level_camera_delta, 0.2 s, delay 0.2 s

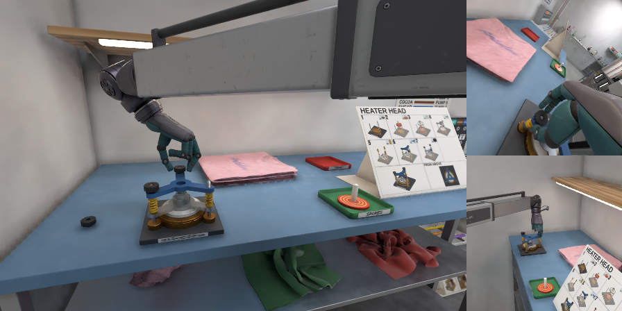R -131 174 528, 0 100 0, 99 0 15, 33, tips 15 24 122, 24 71 123, 6 71 123, -8 32 78, -19 32 70. Base. Camera 291, 1 26 96, 100 -2 0

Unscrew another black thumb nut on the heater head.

R499501500500500500489t500506500i500495500m500495500r500500499l500500500 B500500500
